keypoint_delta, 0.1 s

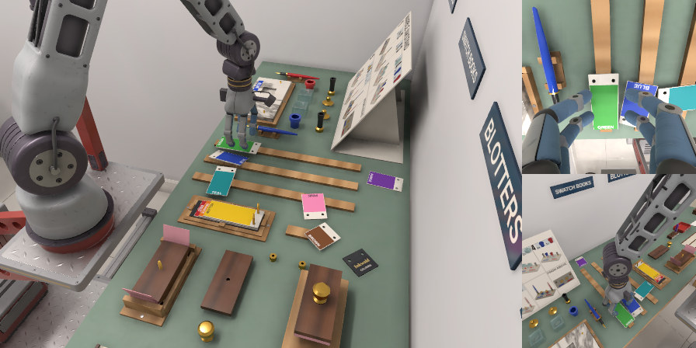R -50 600 863, 1 100 0, -29 0 -96, 47, tips 18 -31 147, 18 31 147, -18 31 147, -18 -31 147. Base. Camera 1498, 0 65 76, 100 0 0

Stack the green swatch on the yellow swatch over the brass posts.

R500502505499500498501500506i500501500m500500500r500500500 B500500500
